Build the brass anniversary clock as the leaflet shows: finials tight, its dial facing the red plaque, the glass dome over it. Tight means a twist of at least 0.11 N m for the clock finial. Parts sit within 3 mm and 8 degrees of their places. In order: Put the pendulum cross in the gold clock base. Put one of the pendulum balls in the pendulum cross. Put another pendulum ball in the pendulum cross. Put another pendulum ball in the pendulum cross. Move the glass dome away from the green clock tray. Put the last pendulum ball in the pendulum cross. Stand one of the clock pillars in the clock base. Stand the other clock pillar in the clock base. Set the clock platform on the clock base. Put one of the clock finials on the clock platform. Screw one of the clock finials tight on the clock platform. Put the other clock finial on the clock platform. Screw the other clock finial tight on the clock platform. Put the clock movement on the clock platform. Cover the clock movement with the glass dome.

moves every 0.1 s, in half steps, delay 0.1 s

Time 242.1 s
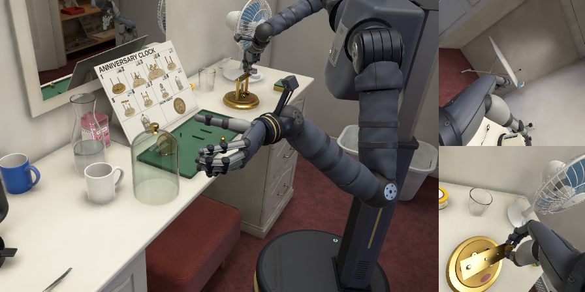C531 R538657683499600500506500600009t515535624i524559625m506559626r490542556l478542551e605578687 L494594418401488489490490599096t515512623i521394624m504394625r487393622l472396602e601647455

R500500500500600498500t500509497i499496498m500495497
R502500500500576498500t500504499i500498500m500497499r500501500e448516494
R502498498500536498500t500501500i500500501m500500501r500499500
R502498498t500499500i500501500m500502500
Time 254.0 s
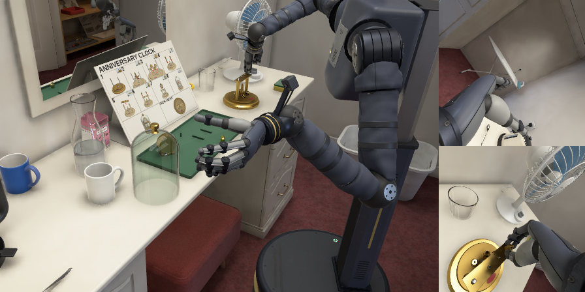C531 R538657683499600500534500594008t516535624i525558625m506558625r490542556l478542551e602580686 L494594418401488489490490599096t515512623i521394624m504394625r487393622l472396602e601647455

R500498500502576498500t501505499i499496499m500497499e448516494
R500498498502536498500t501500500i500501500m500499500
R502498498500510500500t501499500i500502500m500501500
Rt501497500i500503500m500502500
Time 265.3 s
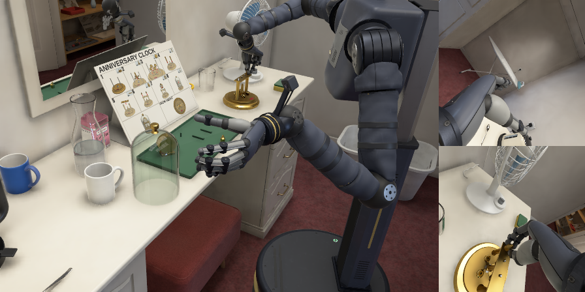C531 R538657683501600500556500583005t507538623i525559625m505558624r490541557l478541552e595584685 L494594418401488489490490599096t515512623i521394624m504394625r487393622l472396602e601647455

Rt501497500i500504500m500504500
Rt504491501i500508500m500508501r499499502l501500502
Rt507489501i499505500m501506501l501499504
Rt506493501r499499506l500499503
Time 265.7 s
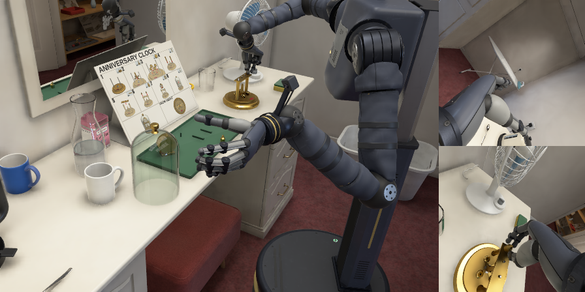C531 R538657683500600500556500583018t509531624i525565625m505564624r491540559l479540553e595583685 L494594418401488489490490599096t515512623i521394624m504394625r487393622l472396602e601647455

Ri499500500
Rt502500500i499500500m500501500l500500502
Rr500500502
Rr500500502
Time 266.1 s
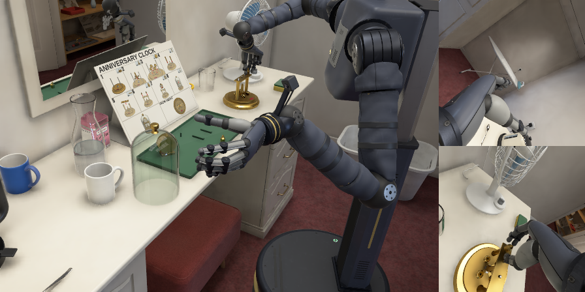C531 R538657683500600500556500583025t514527624i524567625m506567625r490540564l478539557e595583685 L494594418401488489490490599096t515512623i521394624m504394625r487393622l472396602e601647455

Rl500500502
hold
R500500500t500501500l500500502
hold
Rl501500501
R500500500500468500500
R500500500500424502500
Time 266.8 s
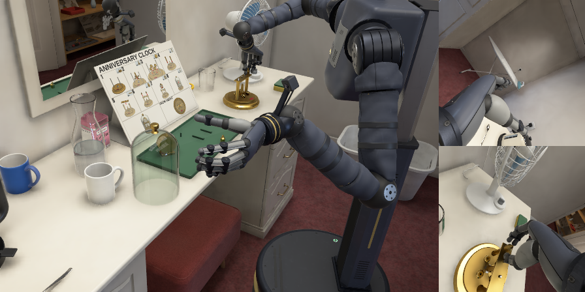C531 R538657683500600500554500584024t515528624i524567625m506567625r490540566l479539560e596583686 L494594418401488489490490599096t515512623i521394624m504394625r487393622l472396602e601647455

R504500500500398502500
R504498500500392500500
R502498500500392500500
R500498500500392502500
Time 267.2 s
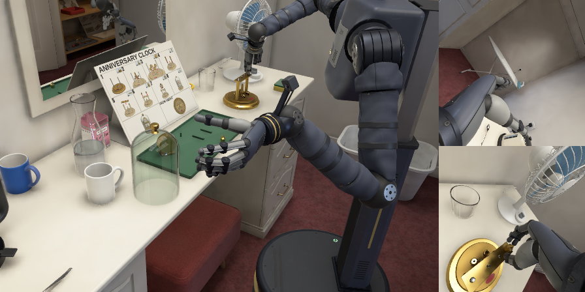C531 R538657683501600500483500599024t515528624i524567625m506567625r490540566l479539560e612575687 L494594418401488489490490599096t515512623i521394624m504394625r487393622l472396602e601647455

R502498500500422502500e565466493
R502498500500466502500
hold
Rt500501500i500499500m500499500
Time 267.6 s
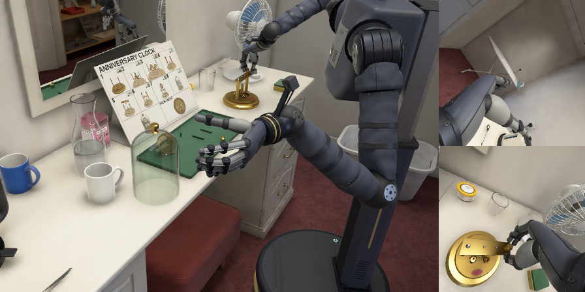C531 R538657683500600500442500581024t515528624i524567625m506567625r490540566l479539560e621570686 L494594418401488489490490599096t515512623i521394624m504394625r487393622l472396602e601647455

R500500500t500505500i500496500m500496500
hold
Rt500504500i500496500m500496500
Rt500504500i500496500m500496500
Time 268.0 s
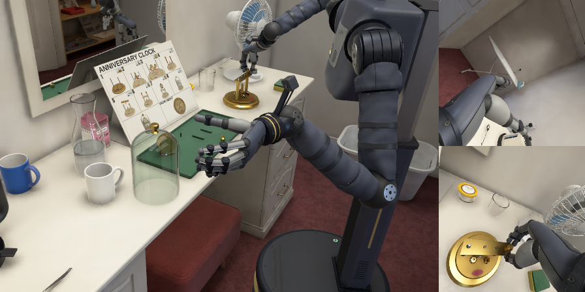C531 R538657683500600500442500581017t515532624i524563625m506563625r490540566l479539560e621570686 L494594418401488489490490599096t515512623i521394624m504394625r487393622l472396602e601647455

Rt500504500i500496500m500496500
Rt500504500i500495500m500496500
Rt500501500i500499500m501500500
Rt501511496i499495498m500496498r500501499l500500499
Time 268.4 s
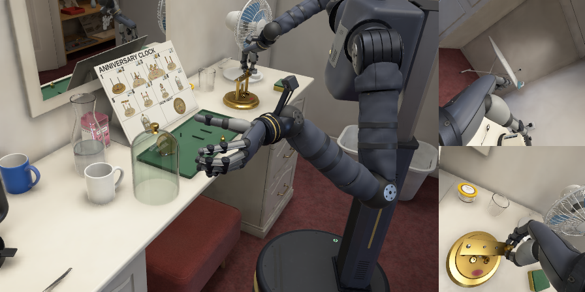C531 R538657683500600500442500581010t515535624i524560625m506560625r490540565l479539559e621570686 L494594418401488489490490599096t515512623i521394624m504394625r487393622l472396602e601647455

Rt502521492i498490496m500491496r500500497l500500497
Rt503526489i497487495m499488494
R498500500500532500500r500500497
R498500500500576500500i498486495m499488495r500500497l501501498
R498500502500602500500i498486495m500489495l501501498
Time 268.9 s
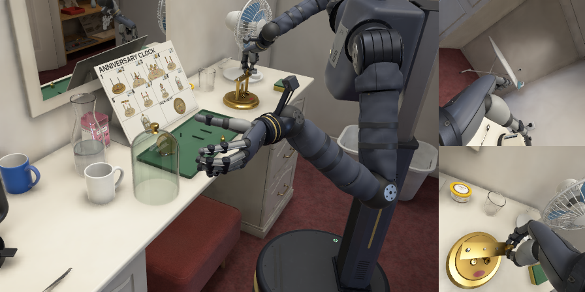C531 R538657682499600500465500594007t513537624i524559625m506559624r490540562l479539556e615574687 L494594418401488489490490599096t515512623i521394624m504394625r487393622l472396602e601647455

R498500502502610498500t506524490r500500497l501501498
R498498502502610498500t509524490i497489496r500500497l500500498
R500498502500608500500e420528491
R502498500500578498500t514524490i497492496m498486493r500501498l500500498
